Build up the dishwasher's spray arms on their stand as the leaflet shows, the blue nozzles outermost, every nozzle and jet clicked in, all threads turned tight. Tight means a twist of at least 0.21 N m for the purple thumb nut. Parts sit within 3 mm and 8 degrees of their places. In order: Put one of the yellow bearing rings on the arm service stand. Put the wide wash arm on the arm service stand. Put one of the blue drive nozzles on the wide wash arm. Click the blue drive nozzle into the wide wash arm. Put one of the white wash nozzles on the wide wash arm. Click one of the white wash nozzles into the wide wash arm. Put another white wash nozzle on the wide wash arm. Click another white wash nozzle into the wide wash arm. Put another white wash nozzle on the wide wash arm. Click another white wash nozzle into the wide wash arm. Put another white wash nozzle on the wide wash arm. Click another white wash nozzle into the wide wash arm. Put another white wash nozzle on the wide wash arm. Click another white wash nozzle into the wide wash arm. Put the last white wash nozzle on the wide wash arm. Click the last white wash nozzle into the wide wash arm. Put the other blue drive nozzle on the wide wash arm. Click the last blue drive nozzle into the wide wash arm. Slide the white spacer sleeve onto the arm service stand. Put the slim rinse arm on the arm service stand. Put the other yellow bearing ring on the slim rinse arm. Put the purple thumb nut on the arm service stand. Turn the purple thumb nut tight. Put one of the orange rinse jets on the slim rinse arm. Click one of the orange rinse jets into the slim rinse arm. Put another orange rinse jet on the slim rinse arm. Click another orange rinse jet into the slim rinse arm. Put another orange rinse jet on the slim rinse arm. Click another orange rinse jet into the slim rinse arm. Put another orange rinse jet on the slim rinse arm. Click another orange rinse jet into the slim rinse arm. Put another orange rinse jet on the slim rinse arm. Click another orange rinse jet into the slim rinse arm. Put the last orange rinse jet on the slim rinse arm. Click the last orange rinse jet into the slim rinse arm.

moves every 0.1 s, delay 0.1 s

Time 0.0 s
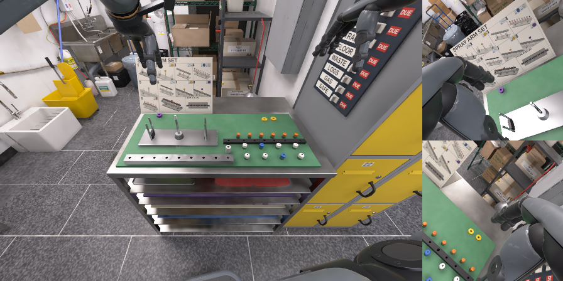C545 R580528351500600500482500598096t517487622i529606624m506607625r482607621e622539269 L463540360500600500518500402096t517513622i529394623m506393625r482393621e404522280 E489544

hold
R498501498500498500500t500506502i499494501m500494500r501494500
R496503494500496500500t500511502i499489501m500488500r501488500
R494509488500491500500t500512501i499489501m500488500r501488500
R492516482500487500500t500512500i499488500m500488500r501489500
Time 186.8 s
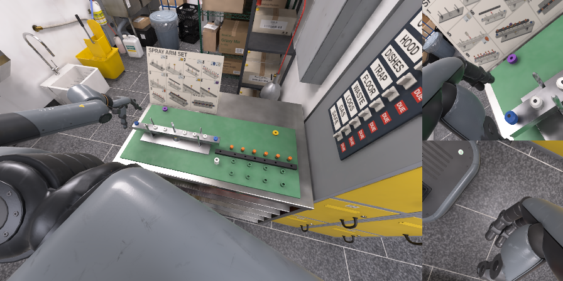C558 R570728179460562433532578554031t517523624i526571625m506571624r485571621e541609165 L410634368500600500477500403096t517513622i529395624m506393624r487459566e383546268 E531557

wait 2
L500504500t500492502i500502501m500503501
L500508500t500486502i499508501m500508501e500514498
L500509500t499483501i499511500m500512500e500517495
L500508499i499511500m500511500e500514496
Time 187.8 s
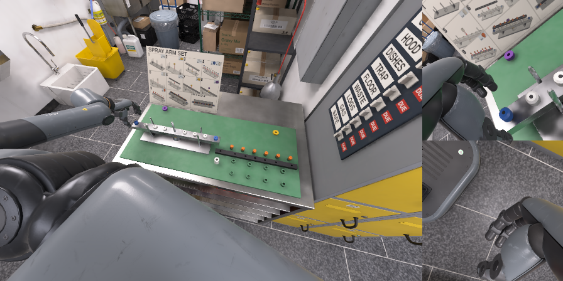C558 R570728179460562433532578554031t517523624i526571625m506571624r485571621e541609165 L410638368500600500477500403057t517488624i527416625m506414625r487459566e383552266 E531557

Lt500492500i499511500m500512500
Lt500499500i500505500m500506500
Lt500499500i500505500m500506500
Lt500495499i500504499m500503499
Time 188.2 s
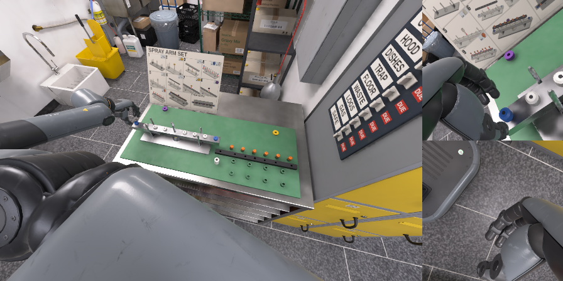C558 R570728179460562433532578554031t517523624i526571625m506571624r485571621e541609165 L410638368500600500477500403036t517479624i526427625m506426625r487459566e383552266 E531557

Lt500499500i500502500m500503500
Lm500501500
hold
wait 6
L501508500t500494500i499507500m500506500e501513497
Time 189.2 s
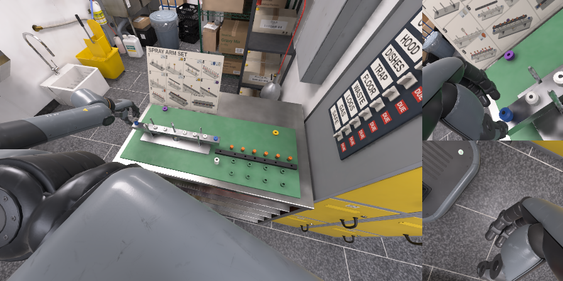C558 R570728179460562433532578554031t517523624i526571625m506571624r485571621e541609165 L410638368500600500477500403032t517477624i526429625m506429625r487459566e383552266 E531557

L502516499t500489500i499511500m500511500e502523494
L502515500t501492499i500505499m500504499
L501509500t500499500i500503500m500502500
L500504500t500500499i500501500m500503500
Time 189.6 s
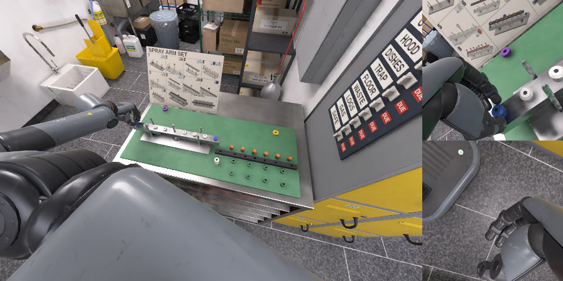C558 R570728179460562433532578554031t517523624i526571625m506571624r485571621e541609165 L410643368500600500477500403016t517469624i525437625m506436624r487459566e384559266 E531557

L500502500t501489497i499507498m500507498r500500499
L500501500t502482494i499510496m500509496r500500497
Lt501487496i499508497m500505497
Lt501485495i499509497r500500497
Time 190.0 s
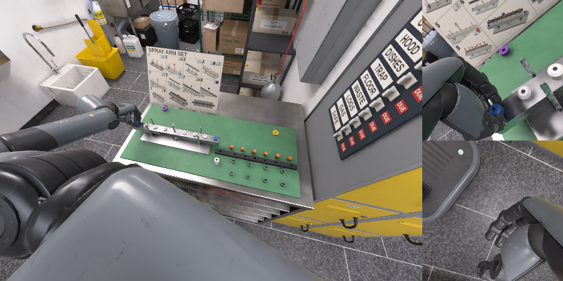C558 R570728179460562433532578554031t517523624i526571625m506571624r485571621e541609165 L410644368500600500477500403011t517467623i525438624m506441623r487459564e384559266 E531557

Lt502482495i499511497m500506498r500500497
L500499500t502481493i499512496m500507497
L499498500r500500497
L499500500t502483494i499512496
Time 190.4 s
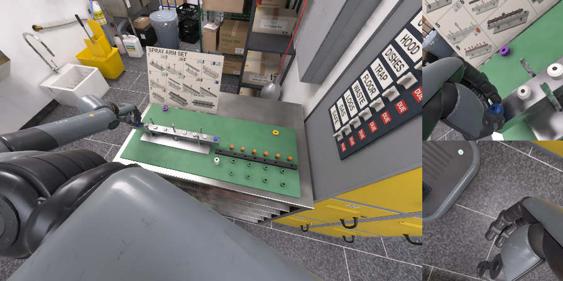C558 R570728179460562433532578554031t517523624i526571625m506571624r485571621e541609165 L410644368500600500477500403011t517466623i525437625m506440624r487459561e384559266 E531557

L500502500t502485495m500507497r500499497
Lt502486496i499511497m500506498
Lr500499498
Lt502487496i499510497m500505498r500499498
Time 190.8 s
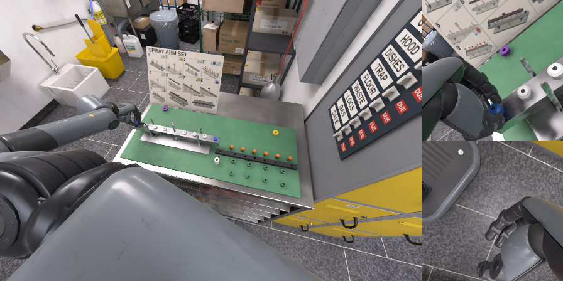C558 R570728179460562433532578554031t517523624i526571625m506571624r485571621e541609165 L410644368500600500477500403011t517467623i525438625m506440624r487458558e384559266 E531557

Lt502486495
Lt503481493i499512496m500507497
L500503500t504473489i499517494m500511495
L500505500t504472488m500512494
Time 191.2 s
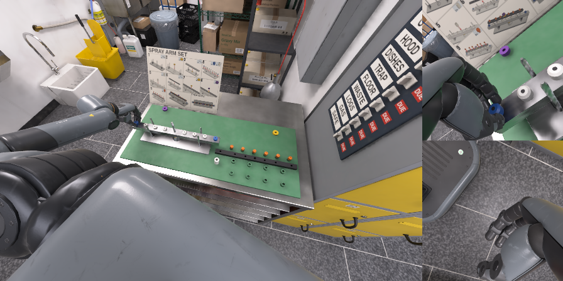C558 R570728179460562433532578554031t517523624i526571625m506571624r485571621e541609165 L410644368500600500477500403011t517466623i525438625m506440624r486458556e384560266 E531557

L500508499t504471488i498518493m500513494
L499510499500500500500
L499514499
L499516498
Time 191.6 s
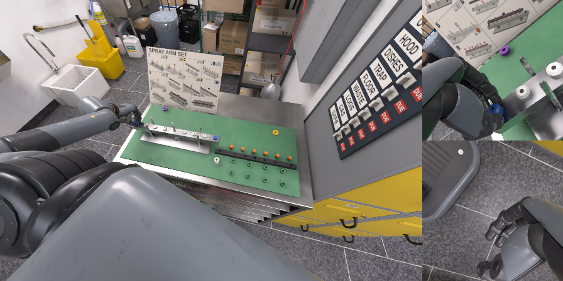C557 R570728179460562433532578554031t517523624i526571625m506571624r485571621e540609166 L410646369500600501477501403010t516466623i525439624m506441623r486458556e384561266 E531557

L499514498
hold
hold
L499512499
L499506499
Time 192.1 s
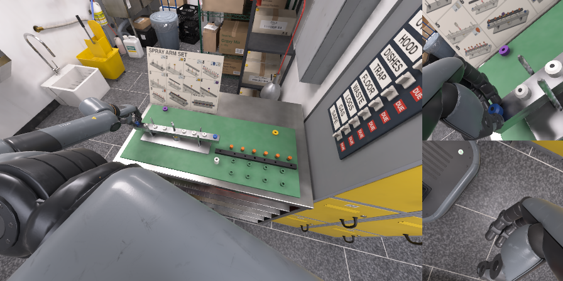C557 R570729180460562433532578554031t517523624i526571625m506571624r485571621e540609166 L410646369500600502477502403010t515466623i525439624m506441623r486458556e384562267 E531557

L499501499
L499500500
hold
hold
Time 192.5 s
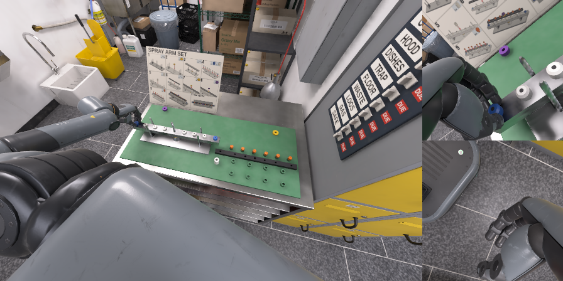C558 R570728179460562433532578554031t517523624i526571625m506571624r485571621e541609165 L410645368500600501477501403010t515466623i525439624m506441624r486458556e384561266 E531557

hold
L499502500t504478492i499513496m500510496
L499501500t501492498i500504499m500503499
L499496500t500501500i500499500m500499500
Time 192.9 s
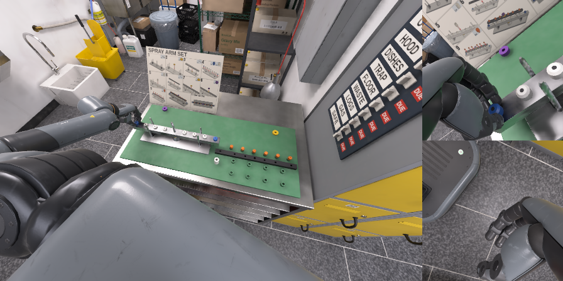C558 R570728179460562433532578554031t517523624i526571625m506571624r485571621e541609165 L410645368500600500477500403011t515467623i525438625m506440624r486458556e384560266 E531557

L499492500t500501500m500499500e500500496
L499492500t500501500i500499500m500498500e500500496
Lt500501500i500498500m500498500
Lt500504500i500497500m500496500r500501503
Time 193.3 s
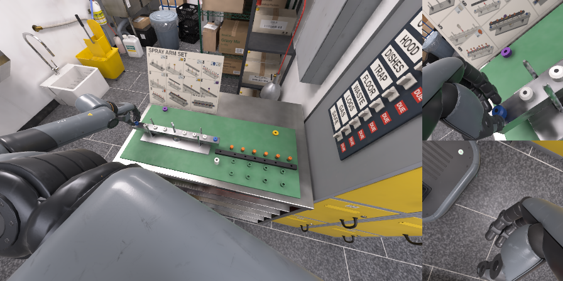C558 R570729179460562433532578554031t517523624i526571625m506571624r485571621e541609166 L410643368500600500477500403015t515468623i525436625m506438624r486458556e384560264 E531557

Lt501504500m500496500r500501505
Lr500500506
Lt501497500i500503500m500503500r500501508
Lt501495500i500505500
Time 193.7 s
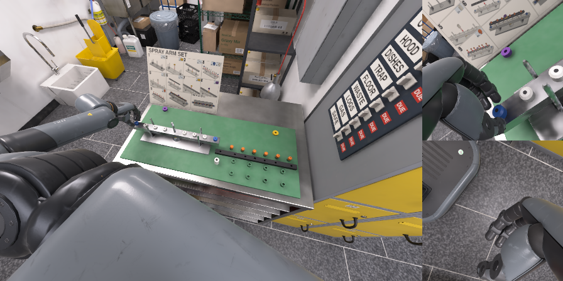C558 R570728179460562433532578554031t517523624i526571625m506571624r485571621e541609165 L410643368500600500477500403020t516472623i525435625m506435624r487459563e384560264 E531557

Li499505500m500504500
Lt500496500i499506500m500504500
Lm500504501
Lt500497500m500504500
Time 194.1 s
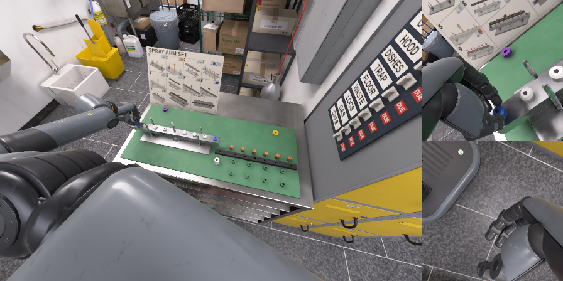C558 R570729179460562433532578554031t517523624i526571625m506571624r485571621e541609165 L410643368500600500477500403009t517466623i525441625m506441625r487459567e384560264 E531557

Lt500501500m500500499
Lt501495498i500505498m500502498r500500499
Lr500500497
L500501500t501495499m500503500
L500502500m500503499r500500497
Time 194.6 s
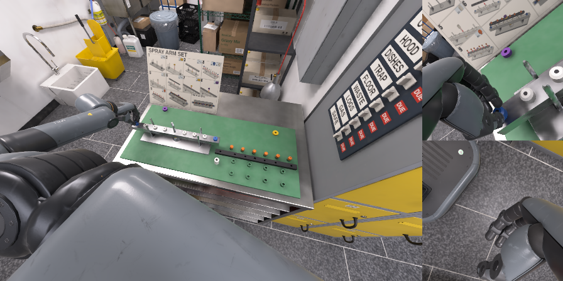C558 R570729179460562433532578554031t517523624i526571625m506571624r485571621e541609165 L410643368500600500477500403005t517464622i524443624m506442624r487459565e384560264 E531557

L499506500500499499500
L499512500499499498500t500496499
L498517499499500498500i500502500
L498519500499500498500
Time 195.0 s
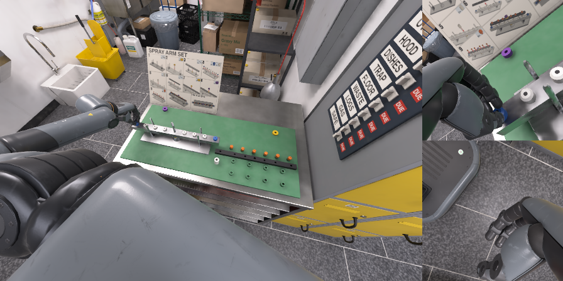C557 R570729179460562433532578554031t517523624i526571625m506571624r485571621e541609166 L410644369502600500477501403004t517464623i524444624m506443624r487459563e384561266 E531557

L498515500499500498500
L498512498i500502500m500502500
hold
hold
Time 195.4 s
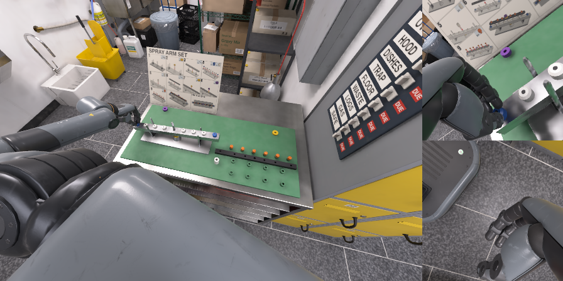C557 R570729180460562433531578554031t517523624i526571625m506571624r485571621e540609167 L409645370503600501477502403004t516464623i524445624m506443624r487459563e384561267 E531557

hold
hold
hold
hold
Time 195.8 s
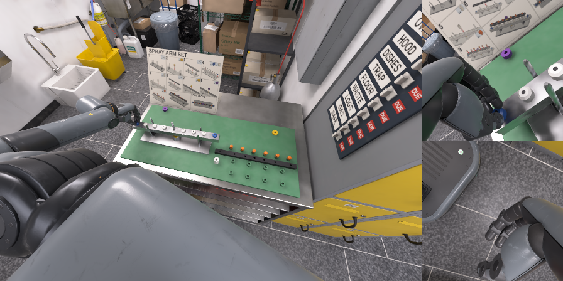C557 R570729180460562433531578554031t517523624i526571625m506571624r485571621e540609167 L410644370503600502477503403005t516465623i524445624m506443624r487459563e383561267 E531557

hold
hold
hold
L497518497m500502499
L498508497t501498500i500501500m500501500
